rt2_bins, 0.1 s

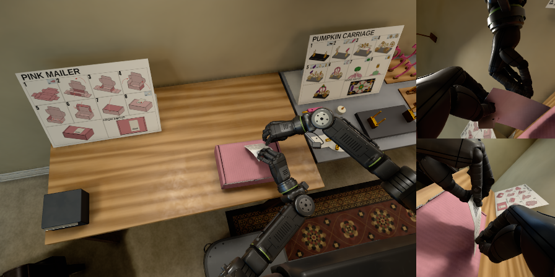R 486 -49 126, 3 26 -97, 12 96 26, 0, tips 10 37 101, 18 41 105, 3 41 105, -10 42 102, -23 43 92. L 437 -13 159, 79 37 -49, -53 0 -85, 0, tips 13 -34 104, 18 -42 106, 3 -44 106, -10 -39 101, -23 -40 92. Base. Camera 176 286 925, 41 -14 -90, -20 -98 6

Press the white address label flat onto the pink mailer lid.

0 126 136 125 128 128 130 254 128 128 128 128 128 128 128 128 128 128 128 128 128 128 128 122 128 122 128 128 128 255 128 128 128 128 128 128 128 128 128 128 128 128 128 128 128 128 128 128
